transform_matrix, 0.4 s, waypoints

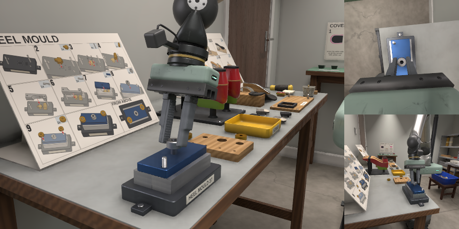R 482 -312 891, 32 0 -95, -1 -100 0, 24. Camera 919 -36 1060, -82 -52 -24, -54 84 -1
matrix: 0.948 -0.013 0.317 0.482 -0.013 -1.000 -0.003 -0.312 0.317 -0.001 -0.948 0.891; gripper: 0.024

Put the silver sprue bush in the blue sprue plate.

matrix: 0.948 -0.013 0.317 0.482 -0.013 -1.000 -0.003 -0.312 0.317 -0.001 -0.948 0.882; gripper: 0.000
